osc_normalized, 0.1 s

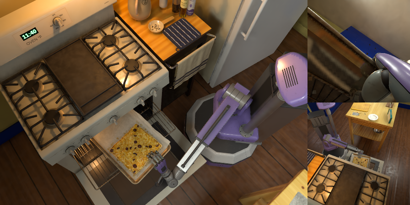R 551 400 573, 79 -62 3, -5 -2 100, 15, tips 15 29 122, 21 59 122, 4 59 122, -13 60 120, -28 100 99. Camera 487 747 2111, 4 -42 -91, -99 -11 0

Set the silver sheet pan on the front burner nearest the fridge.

[0.001, 0.001, 0.006, -0.008, -0.017, -0.003, 0.99, 0.000, -0.012, 0.004, 0.000, 0.000, 0.000, 0.000, -0.006, -0.002, 0.000, 0.000, 0.000, 0.000, 0.000, 0.000]
